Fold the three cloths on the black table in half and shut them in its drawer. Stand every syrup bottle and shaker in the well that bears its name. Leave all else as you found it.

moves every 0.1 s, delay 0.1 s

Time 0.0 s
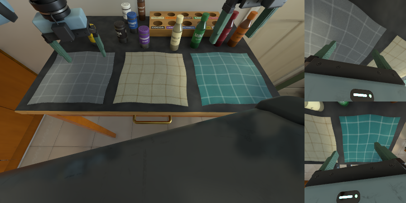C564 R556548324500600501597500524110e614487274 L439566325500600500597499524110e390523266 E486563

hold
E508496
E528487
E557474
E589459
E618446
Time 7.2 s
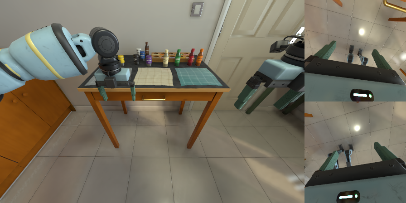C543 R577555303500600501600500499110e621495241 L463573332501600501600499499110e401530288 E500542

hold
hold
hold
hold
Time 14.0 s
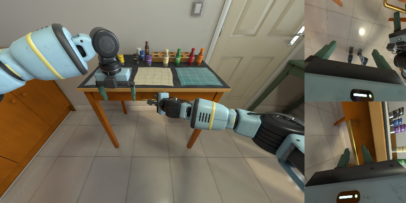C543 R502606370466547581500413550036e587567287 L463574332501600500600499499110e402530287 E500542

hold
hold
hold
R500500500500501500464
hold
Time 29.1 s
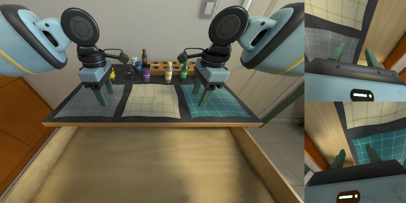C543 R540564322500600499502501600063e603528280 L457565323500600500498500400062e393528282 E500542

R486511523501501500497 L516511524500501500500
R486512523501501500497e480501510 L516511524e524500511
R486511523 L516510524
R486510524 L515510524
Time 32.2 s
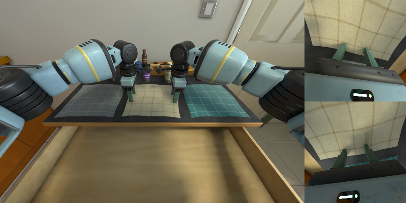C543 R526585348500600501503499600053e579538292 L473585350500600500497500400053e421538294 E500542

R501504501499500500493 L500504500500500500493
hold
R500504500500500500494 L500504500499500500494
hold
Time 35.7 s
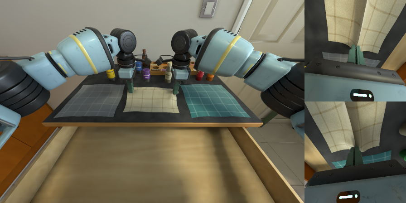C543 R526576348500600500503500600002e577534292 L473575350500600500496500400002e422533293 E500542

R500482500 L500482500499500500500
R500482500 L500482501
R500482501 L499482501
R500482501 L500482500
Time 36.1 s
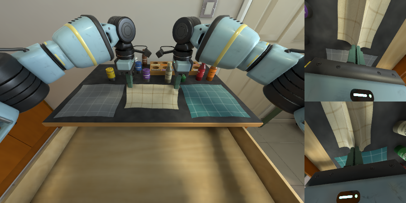C543 R526568348500600500503500600002e576530291 L473567350500600499496499400002e424530293 E500542

R500482500e495487498 L500482500
R500482500500501500500 L500482500e507487499
R500482500 L500482500e506485497
R500482500 L500481500e507487498
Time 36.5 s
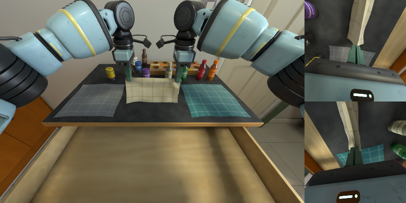C543 R526560348500600500504500600002e574524291 L473559350500600499496499400002e426525292 E500542

R501484500 L500484500
R501486500 L500486500
R500491500 L500491500
L499495500
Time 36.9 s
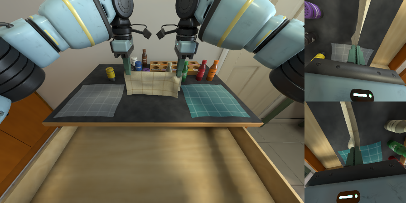C543 R526553348500600500504500600002e571521290 L473552350500600499496499400002e429521291 E500542

R500498500
hold
hold
hold
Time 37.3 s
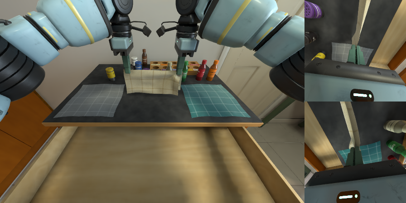C543 R526551348500600500504500600002e571520290 L473551350500600499496499400002e429520291 E500542

hold
hold
hold
hold
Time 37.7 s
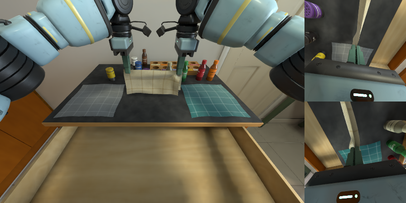C543 R526551348500600500504500600002e571520290 L473551350500600499496499400002e429520291 E500542

hold
hold
hold
hold
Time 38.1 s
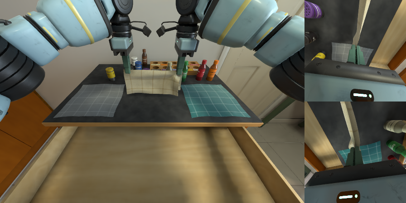C543 R526551348500600500504500600002e571520290 L473551350500600499496499400002e429520291 E500542

hold
hold
hold
hold
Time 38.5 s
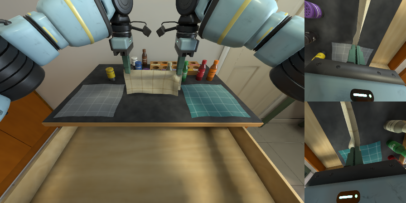C543 R526551348500600500504500600002e571520290 L473551350500600499496499400002e429520291 E500542

R500500496 L500500496
R500500491 L500500491
R500500484e514497497 L499500484500499501500e483497498
R500500479500499500500e518493494 L499500479e478493495
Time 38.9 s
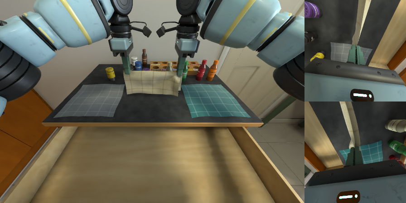C543 R526551345500600500504500600002e573520290 L473551347500600499496499400002e427520291 E500542

R500500477e518494494 L499500476e477494495
R500501477499499500500e516497495 L499500476e479498495
R499500478 L499500477e481499495
R499500478 L499501477500499500500
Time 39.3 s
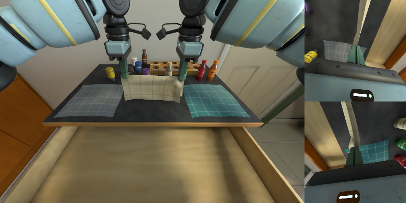C543 R526551336500600500503500600002e581518287 L473551337500600500497500400002e418518289 E500542

R499500478 L499500477
R500500477 L499500477
R500500477500499500500 L499500477
R500500478 L499500477499499500500
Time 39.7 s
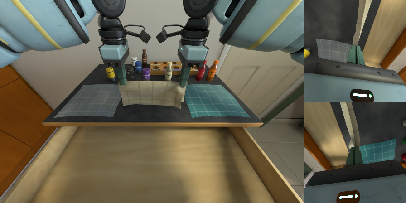C543 R525552326500600500503500600002e586518285 L472551327500600500498500400002e411519287 E500542

R499500478 L499500477
R499500478499499499500 L499500477e489498495
R500500478 L499501477e489496494
R500501478 L499501477500499500500
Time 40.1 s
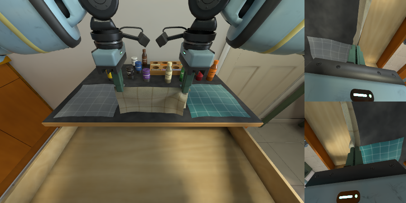C543 R525552316500600500501500600002e591518284 L472551317500600500499500400002e406518285 E500542

R500503479 L499503479
R500506482e507500497 L499505481
R500511486e507500497 L499511485
R500515488 L500515489
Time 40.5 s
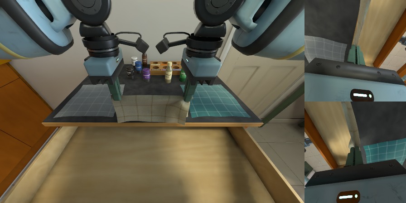C543 R525554308500600500501500600002e594518282 L471553308500600500499500400002e402518283 E500542

R500519491500499500500 L500519491
R500521494 L499521493
R500522495 L499522495
R500522496 L500523497
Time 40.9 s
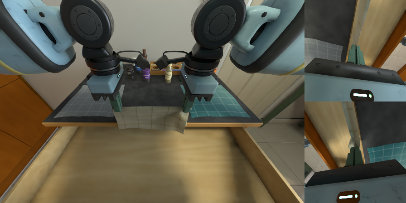C543 R524562304500600500500500600002e596521282 L471562305500600500500500400002e399522284 E500542

R501523498 L500523498
R501523499 L500523499
R500523499 L499523499e498509501
R500523499 L499523499e496508500
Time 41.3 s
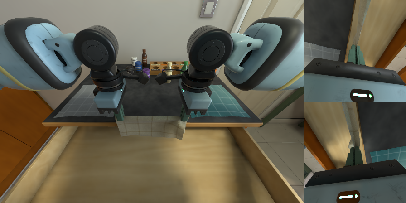C543 R524572303500600500500500600002e598527283 L471572304500600500500500400002e398527284 E500542

R501522497 L499522497
R501521495e503507500 L500521496
R500520492 L500520492
R500518489 L499518489
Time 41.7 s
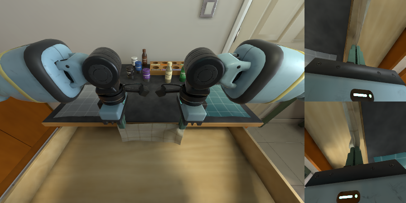C543 R524581302500600500500500600002e599531283 L471581302500600500500500400002e397531285 E500542

R500517485 L499517485
R501516484 L500516484
R501515483 L500515482
R501514482e502512500 L499515482
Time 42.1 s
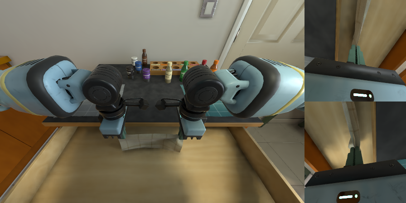C543 R524589296500600500500500600002e600534283 L471589296500600500500500400002e395535285 E500542

R501514481 L499514482e499511500
R501515481 L500514482
R500515482 L500514482
R500514482 L499514482
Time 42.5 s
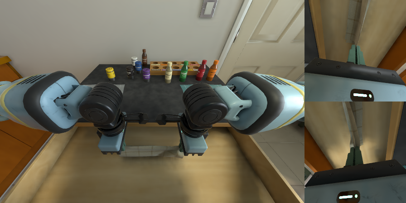C543 R524595288500600500500500600002e601539283 L471595288500600500500500400002e394539284 E500542

R500514482 L499514482
R501514482 L500515482
R501514481 L500515481
R501514481 L500514481
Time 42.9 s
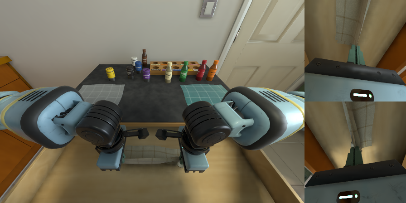C543 R524601280500600500500500600002e601543283 L471601280500600500500500400002e394543285 E500542

R500515481 L499514482
R500515482 L499514482
R501514482e496506502 L499514481e504506502
R501513482 L500514482
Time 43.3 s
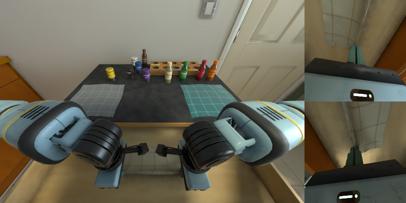C543 R524608272500600500500500600002e600547284 L471607272500600500500500400002e395547285 E500542

R501511486 L500511486
R501508491 L499508490
R501504495
hold
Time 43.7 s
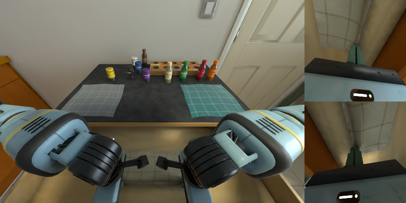C543 R524611266500600500500500600002e599549285 L471611267500600500500500400002e396549286 E500542

hold
hold
R500501500499500499510 L499501500500500501510
R500501500499501499513 L500501499500500501513
R500500500
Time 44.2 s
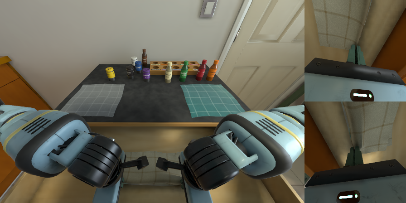C543 R524612266500600500500500600010e599550285 L471612267500600500500500400011e397550286 E500542

R499499499500500500509 L501500499500500500509
L500500498
R499500499500500500504 L500500498500500500504
R499500499 L501499499
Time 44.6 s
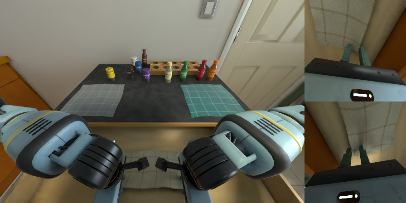C543 R524612266500600499501501600024e598550285 L471612266499600500500500400024e397550286 E500542

L501499499
R500500499
hold
hold
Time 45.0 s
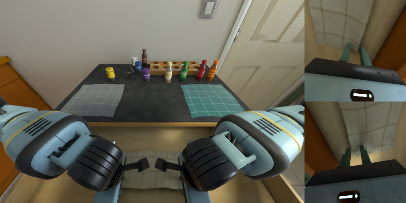C543 R524612265500600499501501600028e598550285 L471611265499600500500500400028e398550286 E500542

hold
R500493501 L500494500
R500486501 L500487501
R501477502501500500500 L499477502
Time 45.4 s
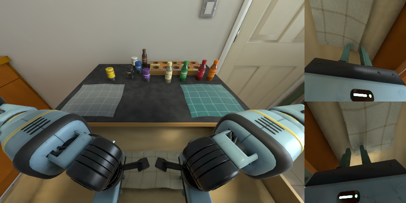C543 R524609265500600499501501600028e598549285 L471610265499600500500500400028e398549286 E500542

R501471504501500500506 L498471504500501499506
R502469507 L497469507
R504469510500500500505 L496470510500500500505
R506470513e510479493 L495470513e491477493
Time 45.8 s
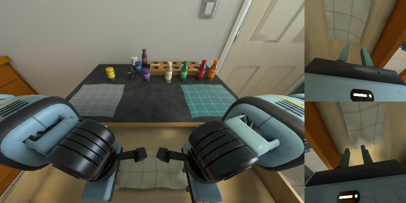C543 R525597268500600500501500600039e599542285 L470598268500600500499500400039e395542285 E500542

R507471514500500500505e510480492 L494470515500500500505e490480492
R507471515e509483492 L493470515e491484492
R507471515500500500505e508485493 L493471515500500500505e492486493
R507471516 L493471515
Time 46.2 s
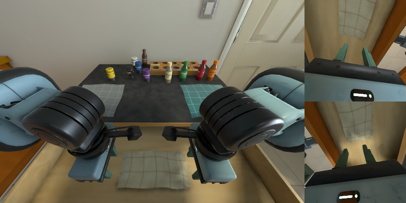C543 R528584274500600500501500600049e604534281 L468585274500600500499500400049e391534282 E500542

R507473517 L492473516
R509477520 L491477520
R510481523500500500504 L489482524500500501504
R512485526 L488485526
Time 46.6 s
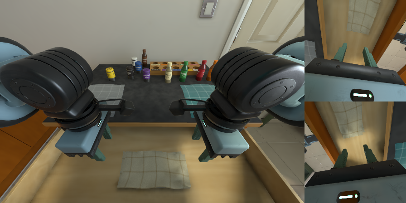C543 R531574282500600500501500600053e607530278 L464574282500600500499500400053e388530279 E500542

R513487528 L487487527
R513488528 L487488528
R513488528500500499504e503496496 L487488529500500500504e496497497
R513488529e502495497 L487488529e497495497
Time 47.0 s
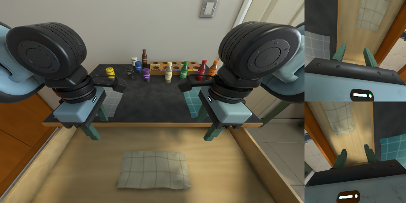C543 R537568293500600500501500600057e610529276 L458568294500600500499500400057e385529277 E500542

R513487529 L487487529
R513487529 L487487528
R512488527 L488489527
R509491522501500500500e499492498 L490491522e501492499
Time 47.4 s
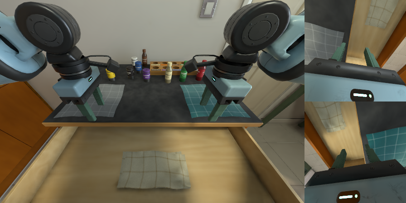C543 R543562306500600499501501600057e610528275 L453562306500600500499500400057e385528276 E500542

R507494515501500500503e500487496 L493493515500500500503e501487497
R504496507e501491497 L497496507e500491497
Re500497499 L499499502
hold
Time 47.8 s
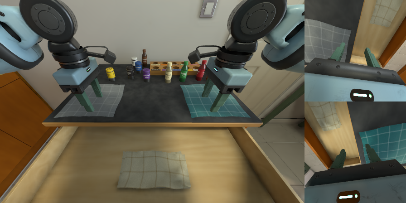C543 R545560311500600500501500600060e610524275 L450560312500600500499500400060e385524276 E500542

hold
R500500500
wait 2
B500501500
B500504500
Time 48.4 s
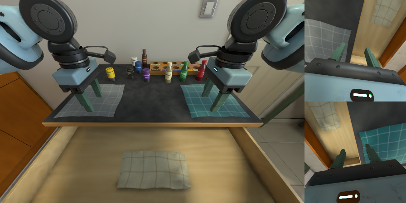C543 R545560311501600500501500600060e610524274 L450560312500600500499500400060e385524276 E500542

B499508500
B499513500
B499518500
B499522500
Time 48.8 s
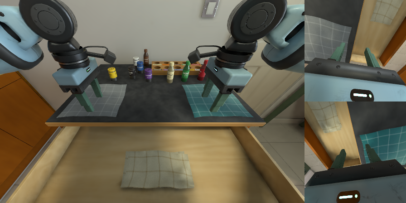C543 R545560311500600500501500600060e611524275 L450560312500600500499500400060e386524276 E500542

B499525500
B499528500
B499531500
B498534500
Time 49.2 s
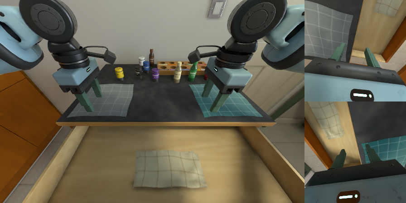C543 R545560311500600500501500600060e612524275 L450560312500600500499500400060e386524276 E500542

B498536500
B498537500
B499537500
B499538500
